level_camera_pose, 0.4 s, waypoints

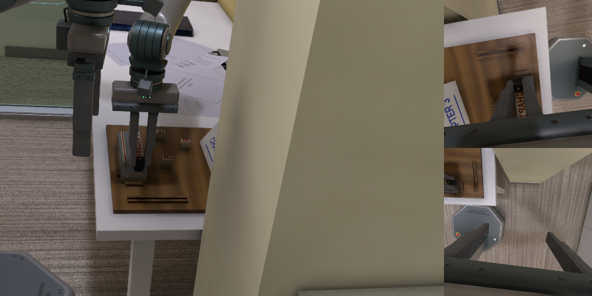R -151 413 827, 0 100 0, 10 0 -100, 128. L -89 618 1115, 0 100 0, -98 0 -20, 19. Camera 686, 6 45 89, 99 -13 0
R462603457500600500510500400128 L478655529500600500402500480019

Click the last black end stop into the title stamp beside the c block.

L478658529500600500402500480009
